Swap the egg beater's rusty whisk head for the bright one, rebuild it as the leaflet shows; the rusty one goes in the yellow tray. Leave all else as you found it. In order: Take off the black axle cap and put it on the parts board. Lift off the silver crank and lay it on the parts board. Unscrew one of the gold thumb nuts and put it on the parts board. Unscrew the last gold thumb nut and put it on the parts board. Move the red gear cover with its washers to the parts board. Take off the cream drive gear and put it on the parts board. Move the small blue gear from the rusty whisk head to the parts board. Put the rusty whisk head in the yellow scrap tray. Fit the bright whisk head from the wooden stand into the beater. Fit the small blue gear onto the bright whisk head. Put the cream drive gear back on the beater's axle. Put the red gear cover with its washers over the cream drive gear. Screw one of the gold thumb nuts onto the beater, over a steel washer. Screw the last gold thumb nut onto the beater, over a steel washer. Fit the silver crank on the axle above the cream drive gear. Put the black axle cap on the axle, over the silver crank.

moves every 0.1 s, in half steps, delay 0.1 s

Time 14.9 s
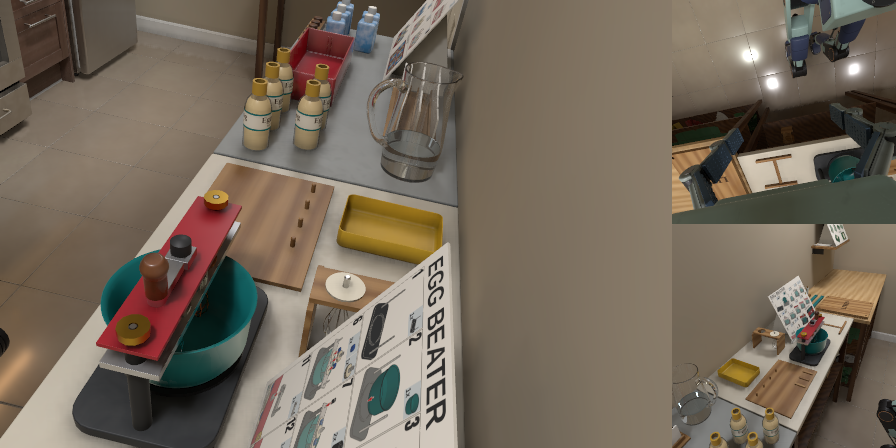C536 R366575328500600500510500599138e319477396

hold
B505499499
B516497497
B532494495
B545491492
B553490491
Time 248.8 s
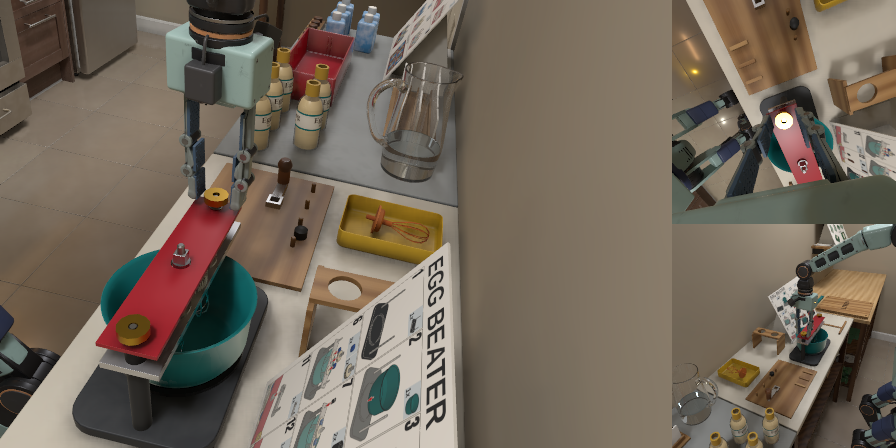C536 R474596389500600500600500495041e395488396

R500500500500388500500
R500500500500388500500
R499500498500388500500
R500500500500388500500
R500500500500388500500
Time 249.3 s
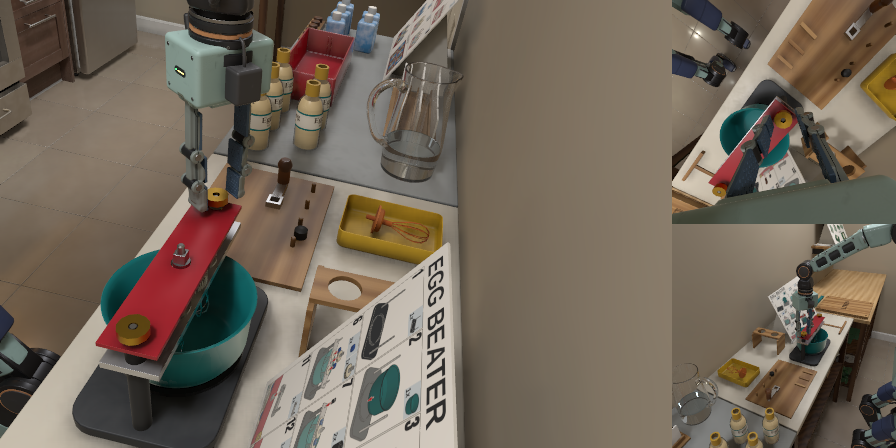C536 R474596389500600500563500578041e395487392

R500500500499388498500
R500500500499388498500
R500500500498388501500
R502500499498388501500
R502500499500386500500
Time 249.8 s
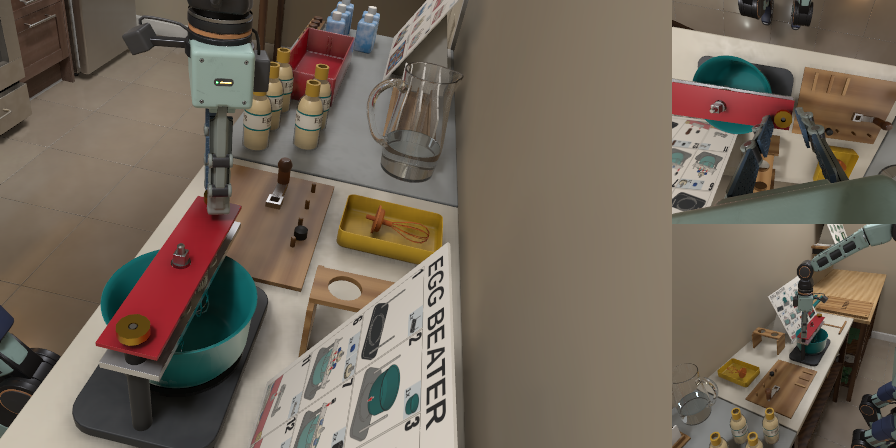C536 R474596389500600500454500589041e395487386

R500500500500388500500e500500490
R498500501500388500500
R500500503498388501500
R500500497498390501500
R502500499500390500500
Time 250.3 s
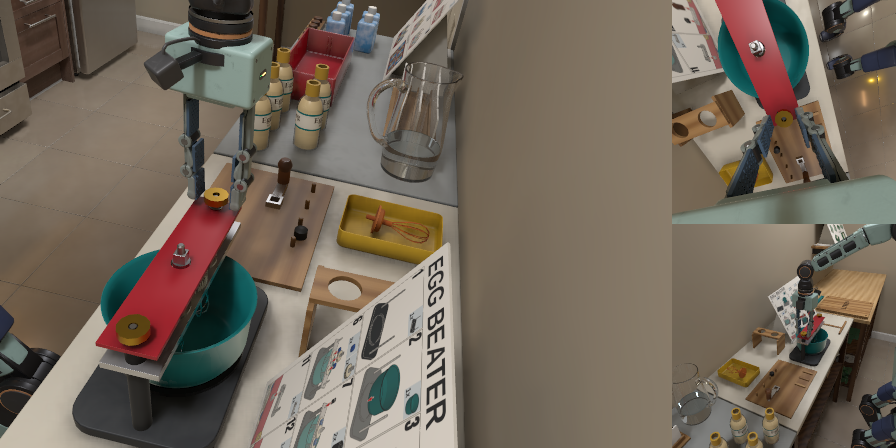C536 R474596389500600500400500505041e395487382

R500500500500388500500
R498500501500388500500
R500502500500388500500
R500502500500388500500
R500500500498388501500
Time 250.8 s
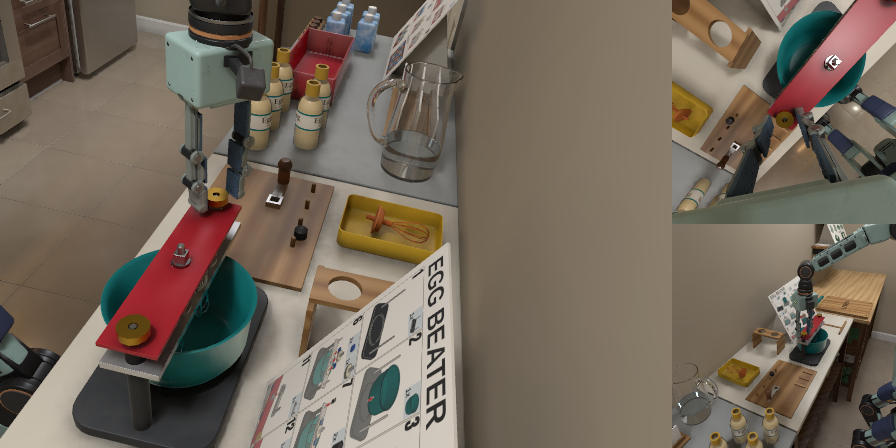C536 R474596389500600500438500422041e395487378

R500500500498404501500
R500500500500430500500
R499500498500450500500
R499500498500460500500e502502480
R500502500501460502500e508512447
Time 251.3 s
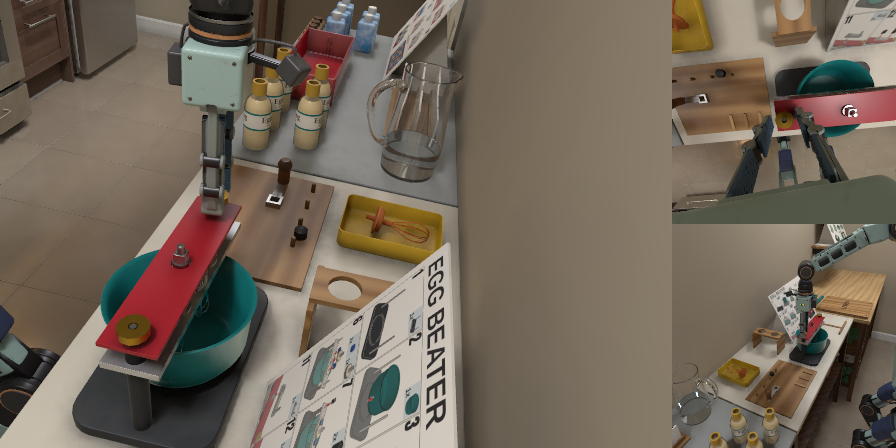C536 R474596389500600500508500400041e396488372

R499502498501462502500e513522419
R500500497500476500500e509520438
hold
R501500504
hold
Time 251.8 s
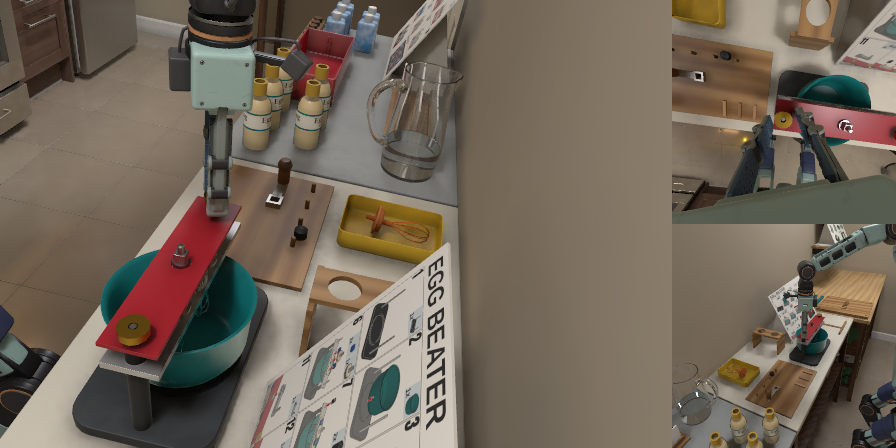C536 R474596389500600500526500403041e398491361

R500500500500500500460
hold
hold
hold
hold
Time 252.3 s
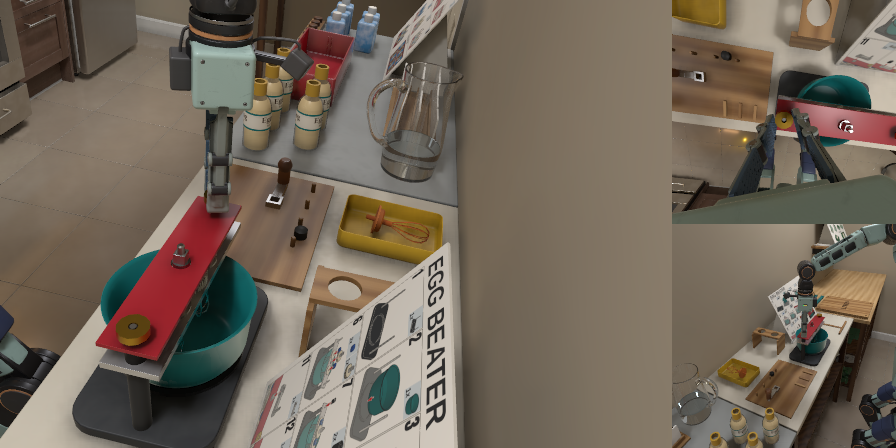C536 R474596389500600500526500403029e398491361

hold
R500500500500504500500
R500500500502542499500
R500500500502586499500
R500500500500608500500
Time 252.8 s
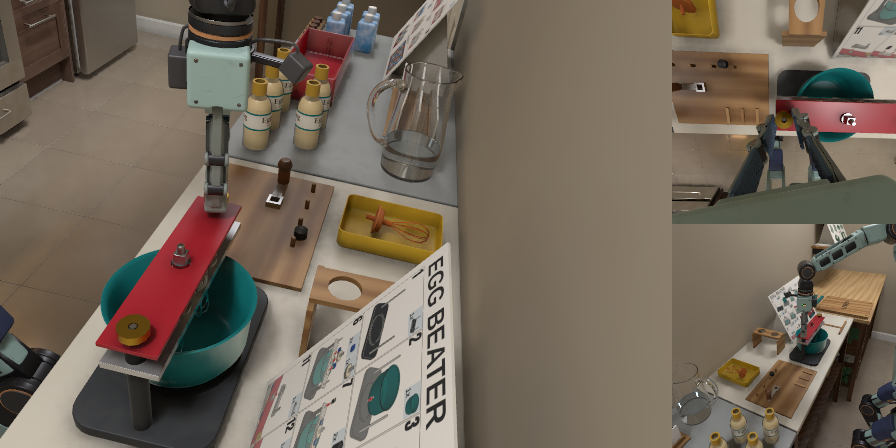C536 R474596389500600500494500400029e397490364

R500500500500610500500
R500500500502612499500
R501500502500614500500
R501500502500612500500
R501500502502612499500
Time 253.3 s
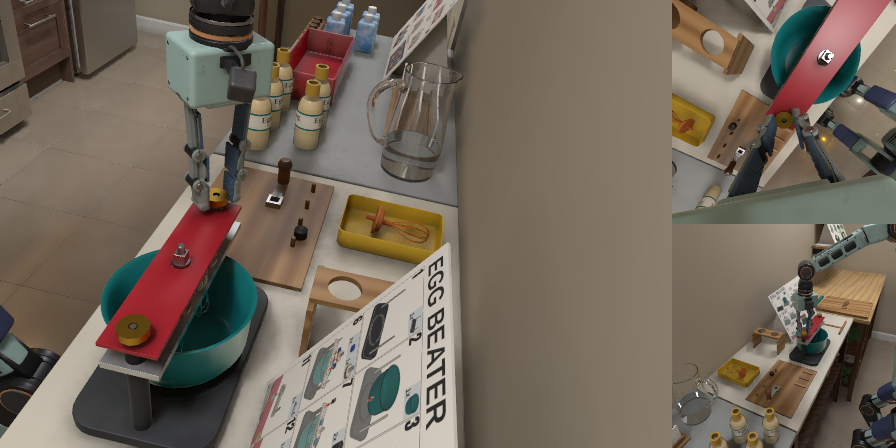C536 R474596389500600500416500446029e397489369

R501500502502612499500
R501498502499612498500
R501498502499612498500
R501498502500610497500
R501498502500612497500
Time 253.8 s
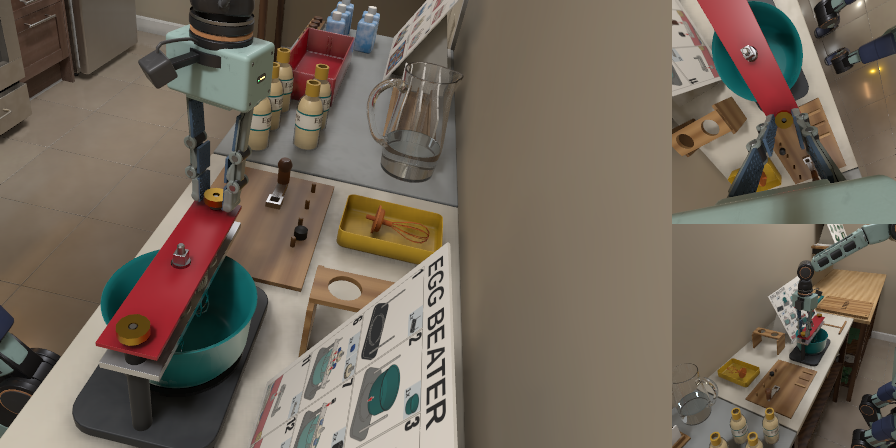C536 R474596389499600500411500545029e396488375

R501498502500614497500
R501498502500612497500
R501498502499612498500
R501498502500612500500
R501498502500612500500
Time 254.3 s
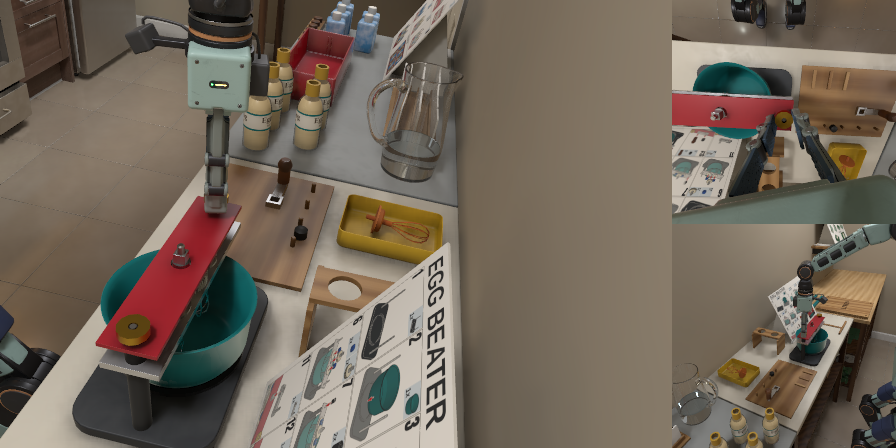C536 R474596389500600500494500600029e395487380

R501498502499612498500
R501498502500612497500
R501498502502612499500
R501498502500612500500
R501498502500610500500
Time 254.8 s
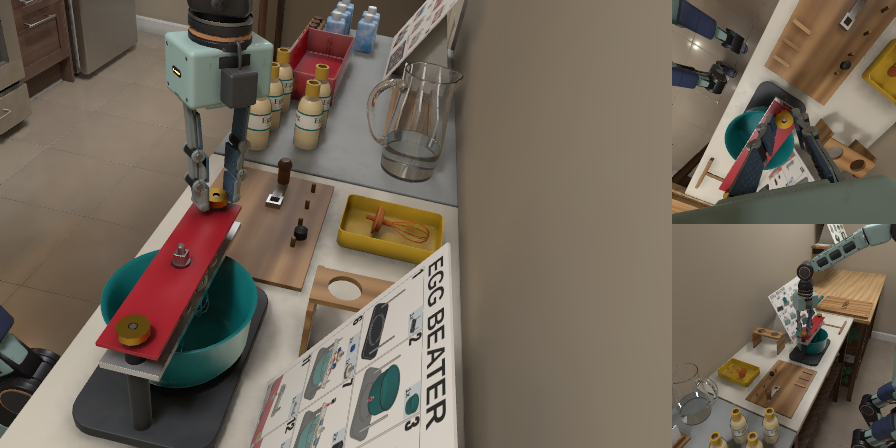C536 R474596389500600500589500545029e395487386

R501498502502610499500
R501498502502612499500
R501498502502614499500
R501498502499612498500
R501498502499614498500
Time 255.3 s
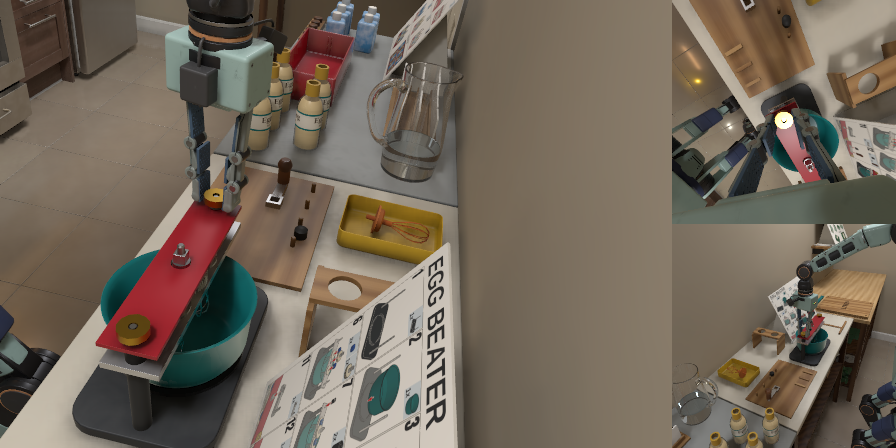C536 R474596389500600500589500455029e395487390

R501498502502612499500
R501498502500608497500
R501498502500584500500
R501498502500558500500
R501498502500544500500
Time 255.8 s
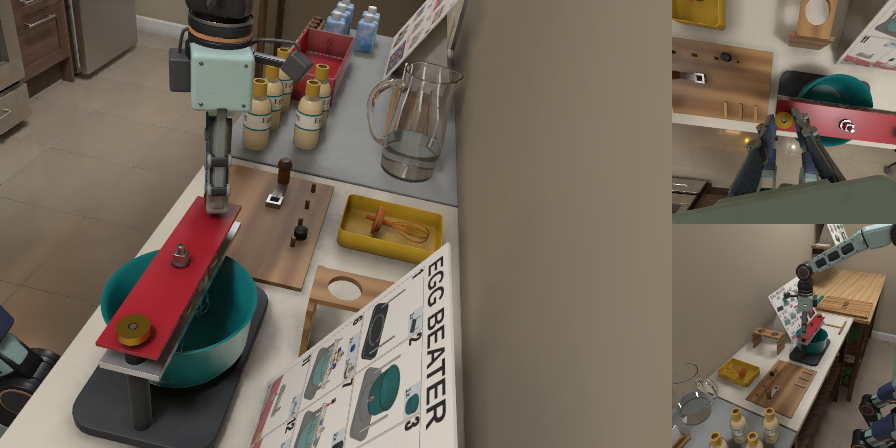C536 R474597389500600500515500401029e395488395

R500500503500540500500e500506534
R500500503500540500500e502516571
R501498504500532500500e501520577
R501498504499516498500
hold
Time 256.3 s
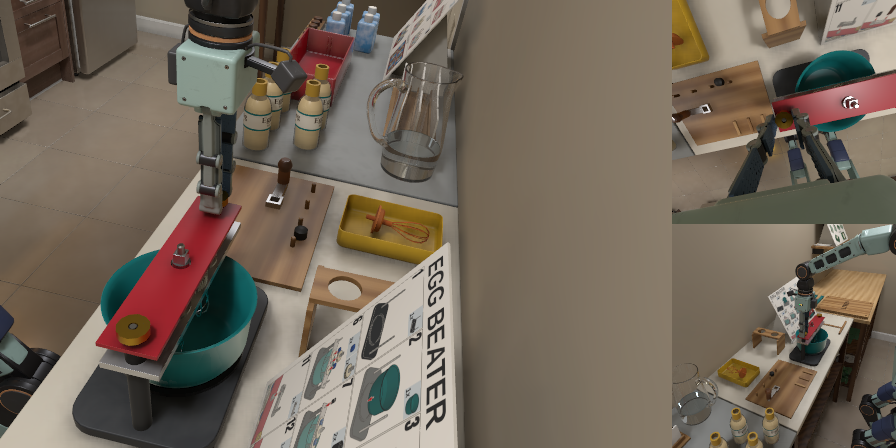C536 R474597389500600500484500401029e396491408

hold
R503496503500500500512
hold
hold
hold
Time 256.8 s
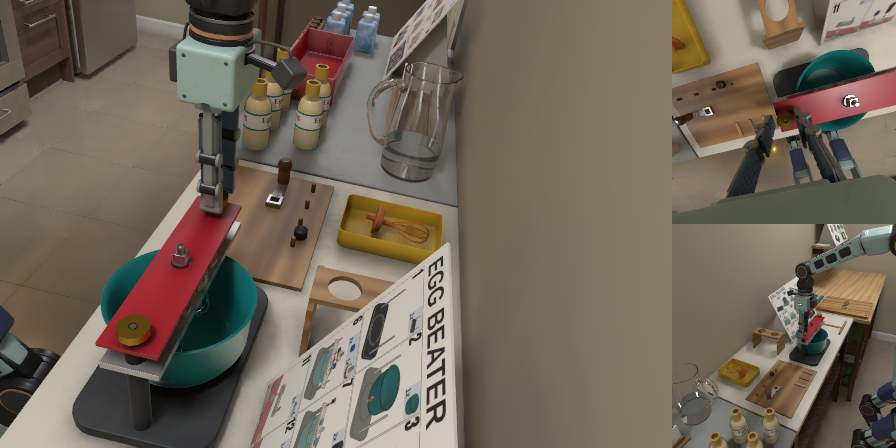C536 R474596389500600500484500401040e396491408

R499502498500494500500
R499502498500456500500
R499502498500414500500
R499500498498394501500
R500500500498388501500
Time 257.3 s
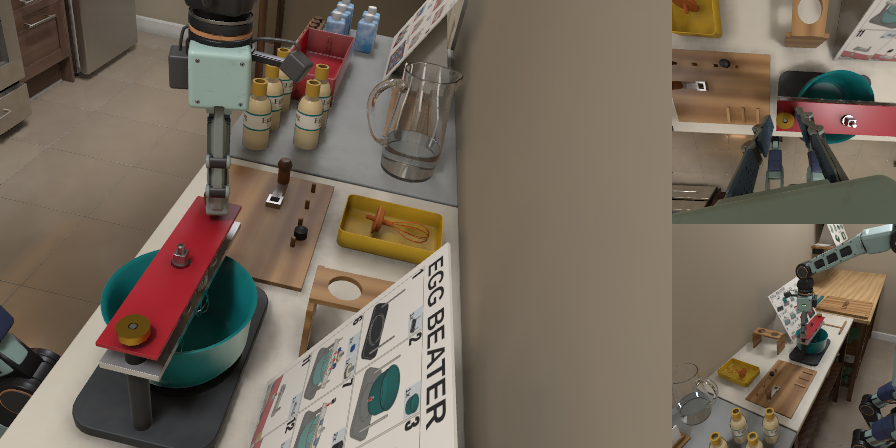C536 R474596389500600500536500407041e395490404

R500500500500388500500
R500500500500388500500
R500500500500388500500
R500500500500388500500
R499500498500388500500
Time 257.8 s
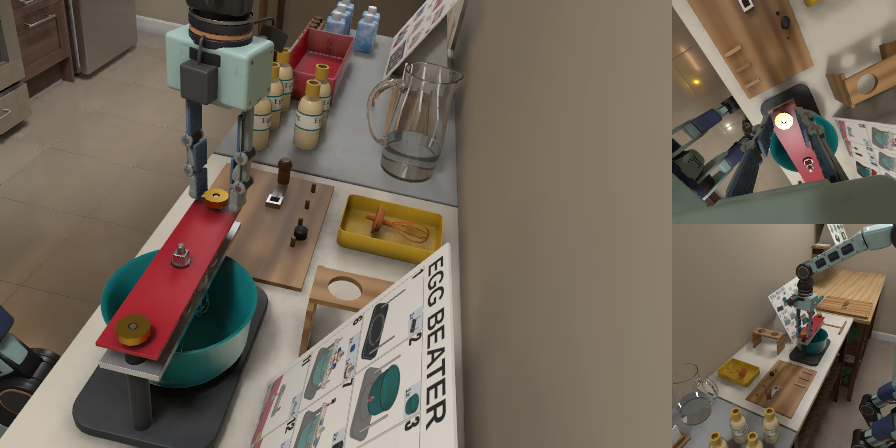C536 R474596389500600500597500474041e395488398

R500500500500390500500
R500500500498388501500
R500500500498388501500
R500500500500388500500
R500500500500388500500
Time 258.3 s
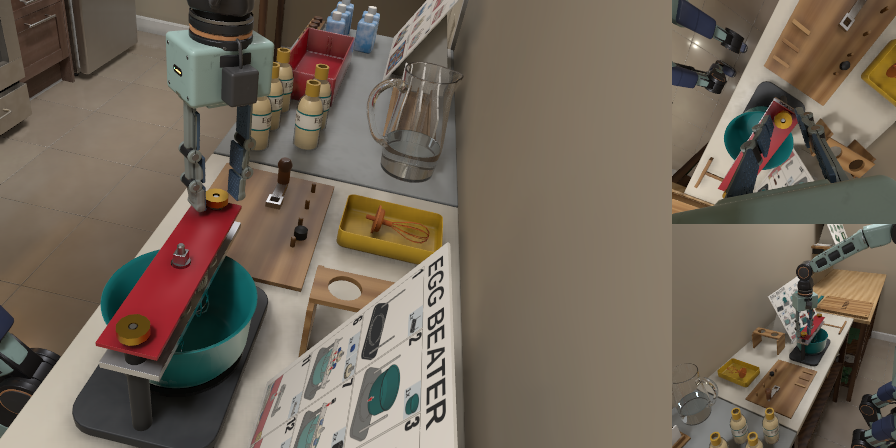C536 R474596389500600500570500571041e395487392

R500500500500388500500
R500500500500388500500
R500500497498388501500
R500500500498388501500e502500490
R500500500500388500500
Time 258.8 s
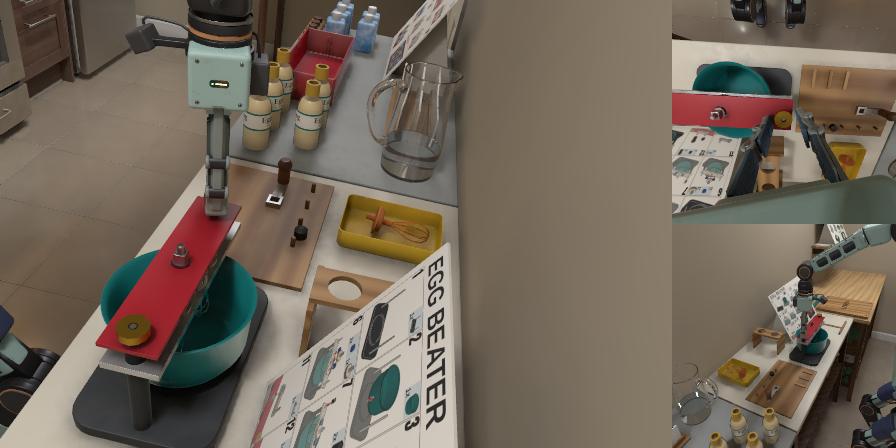C536 R474596389500600500474500597041e395487387

R500500500500386500500
R499500498500388500500
R500500500498388501500
R500500500498390501500
R500500500500388500500
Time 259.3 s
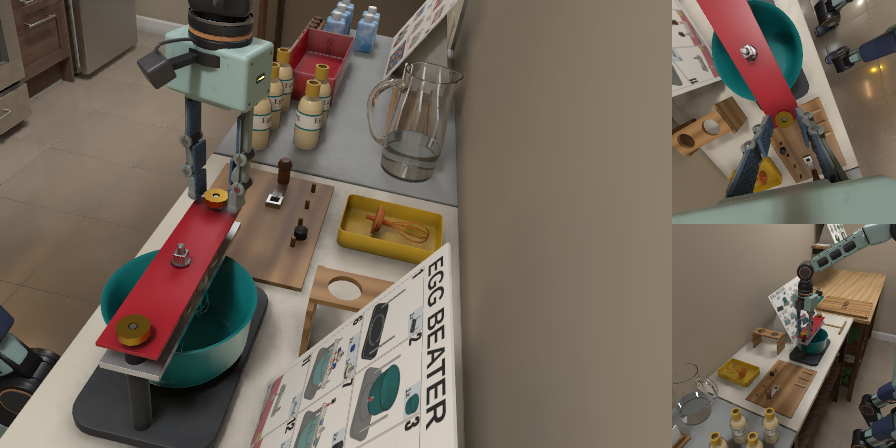C536 R474596389500600500401500516041e396487382

R500500500500386500500
R500500500500388500500
R500500500500390500500
R500502500500388500500
R500502500500388500500
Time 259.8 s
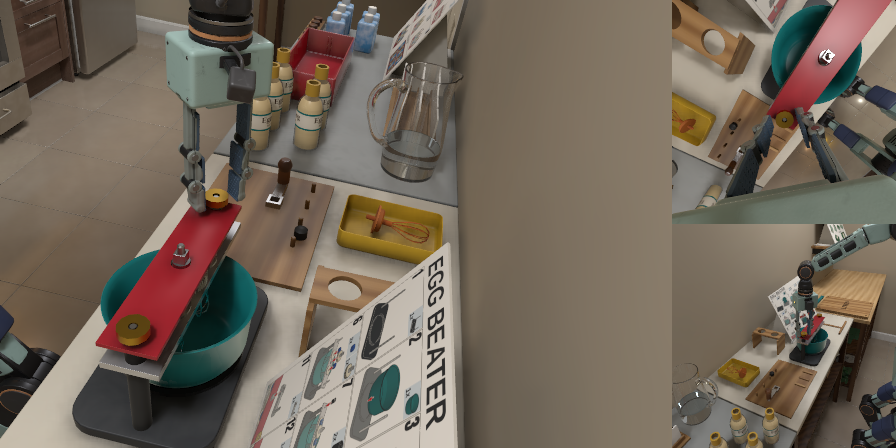C536 R474596389500600500429500429041e396487378

R500500500500392500500
R500500500500414500500
R500500500500440500500
R500500500500456500500
R499502498498460501500e504508471
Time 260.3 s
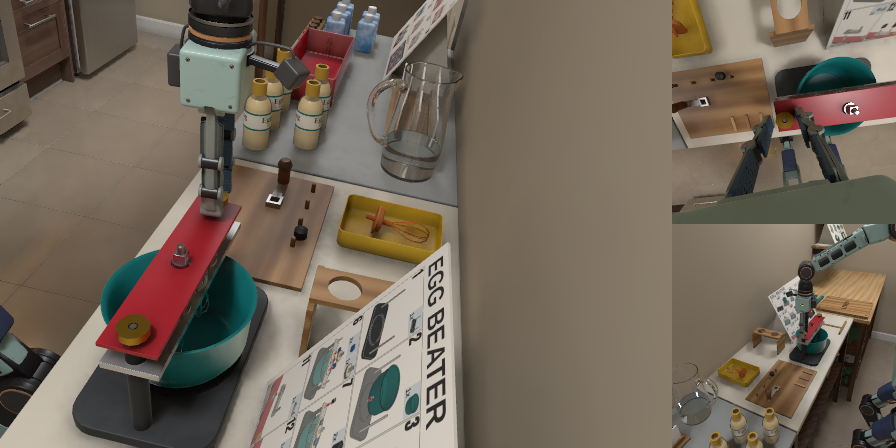C536 R474596389500600500500500400041e396488373

R497504500498462501500e510518434
R502500499500468500500e511522426
hold
hold
R500500503500500500500
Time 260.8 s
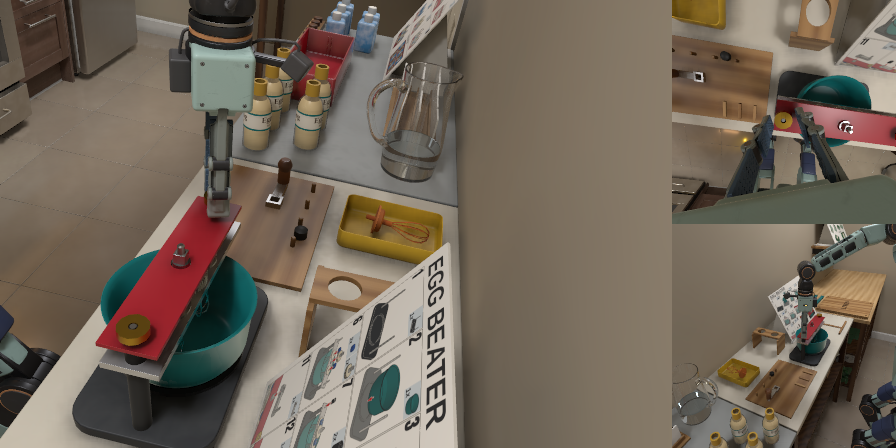C536 R474596389500600500526500403041e398491361

hold
R499500498500500500460
R500500500
hold
hold
hold
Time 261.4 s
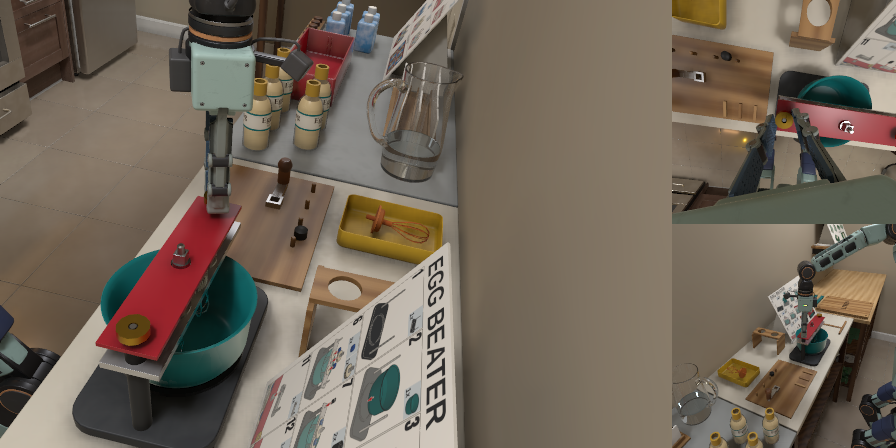C536 R474596389500600500526500403028e398491362

hold
R500500500500520500500
R500500500500564500500
R500500500502600499500
R500500500502610499500
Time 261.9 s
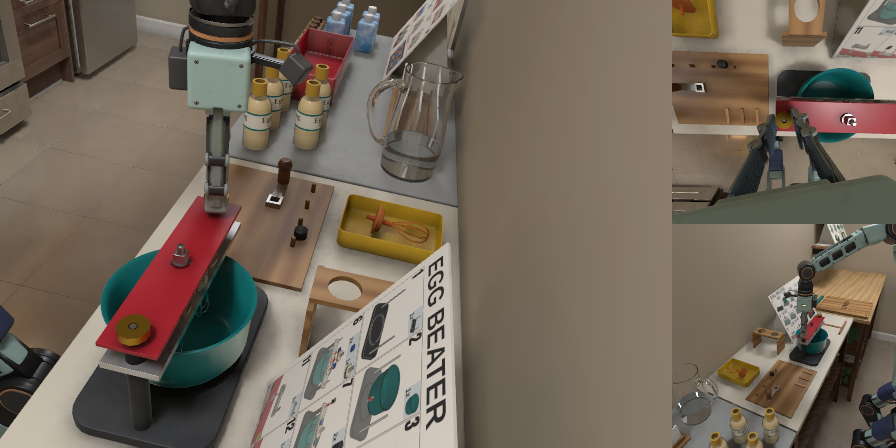C536 R474596389500600500495500400027e397490365

R500500500500612500500
R500500500500612500500
R501500502502612499500
R501500502502610499500
R501500502502610499500
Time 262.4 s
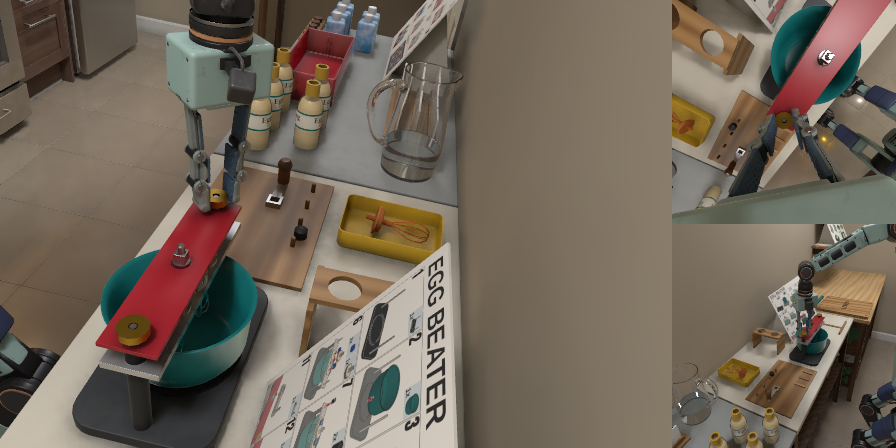C536 R474596389500600500411500454027e397488371

R501500502500614497500
R501500502500612497500
R501500502500612497500
R501500502500612497500
R501500502500614497500
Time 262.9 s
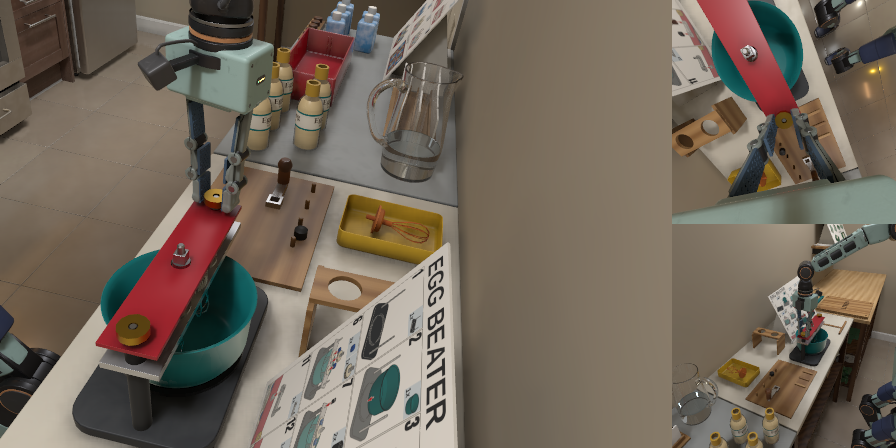C536 R474596389499600500411500545027e396487376

R503500503500612497500
R503500503499612498500
R503498503499612498500
R503498500500612497500
R503498500500612497500
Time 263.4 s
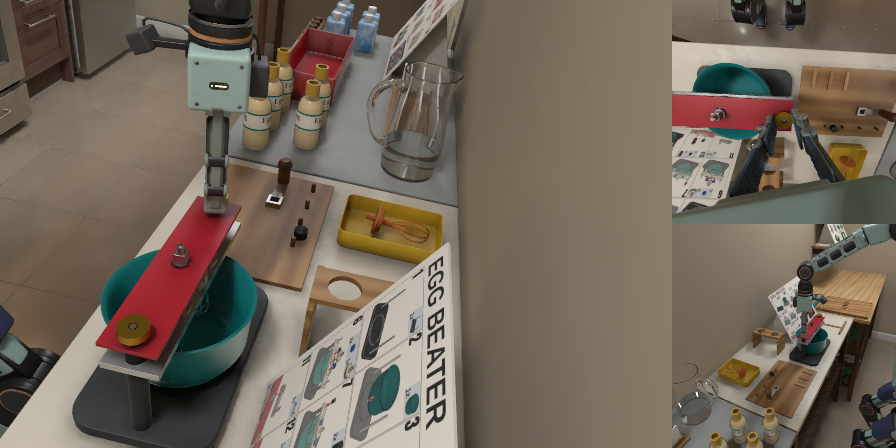C536 R474597389499600500495500600027e396487381

R503498500499612498500
R503498500499612498500
R503498500499612498500
R503498500499612498500
R503498500499612498500
